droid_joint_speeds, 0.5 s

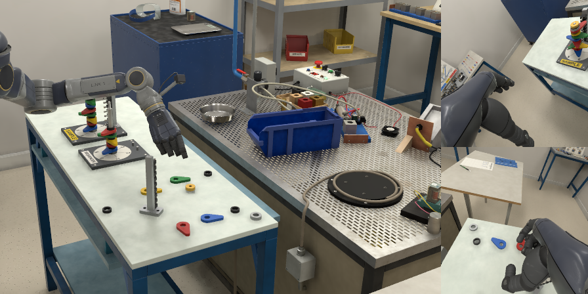R joints 16 62 76 86 -90 -69 82, 204 -674 164, 9 -39 -92, -97 -23 0, 27, tips 16 17 106, 16 76 108, 6 43 74, -10 40 66, -22 39 60. L joints 7 105 -81 89 -112 94 -100, 491 -50 342, 0 0 -100, -100 0 0, 96, tips 15 12 123, 21 -106 124, 4 -106 125, -13 -107 122, -28 -104 102. Torso joints 647. Base. Camera -1335 -691 886, 91 -5 -41, -5 -100 2

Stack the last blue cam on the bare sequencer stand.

[0.69, -0.05, -0.03, -0.90, -0.26, -0.03, 0.91, 0.71, 0.000, 0.000, 0.000, 0.000, 0.000, 0.000, 0.000, 0.000, 0.000, 0.000, 0.000, 0.000, 0.000, 0.000, 0.000, 0.01, 0.00, 0.00, 0.00, 0.00, 0.00, 0.00, 0.00, 0.000, 0.000, 0.000, 0.000, 0.000, 0.000, 0.000, 0.000, 0.000, 0.000, 0.000, 0.000, 0.000, 0.000, 0.000, 0.002, 0.000, 0.000, 0.000]
